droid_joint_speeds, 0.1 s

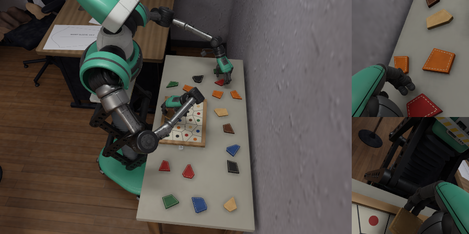R joints 41 38 -60 107 94 -104 -98, 262 -94 66, -9 3 -100, -95 29 10, 42, tips 15 18 124, 24 75 126, 6 75 125, -10 41 58, -22 41 52. L joints 46 51 -57 83 84 -49 -35, 528 224 33, 0 -1 -100, -62 79 -1, 58, tips 15 -10 124, 24 -83 125, 6 -84 125, -10 -40 66, -22 -39 59. Torso joints 349. Base. Camera 372 -967 1196, -6 60 -79, 100 10 0

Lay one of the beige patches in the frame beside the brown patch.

[0.51, -0.19, -0.69, -0.20, 0.15, -0.02, -0.48, 0.72, 0.000, 0.000, 0.000, 0.000, 0.000, 0.000, 0.000, 0.000, 0.000, 0.000, 0.000, 0.000, 0.000, 0.000, 0.000, 0.01, 0.01, 0.00, 0.01, 0.00, -0.01, 0.01, 0.39, 0.000, 0.000, 0.000, 0.000, 0.000, 0.000, 0.000, 0.000, 0.000, 0.000, 0.000, 0.000, 0.000, 0.000, 0.000, -0.006, 0.000, 0.000, 0.00]
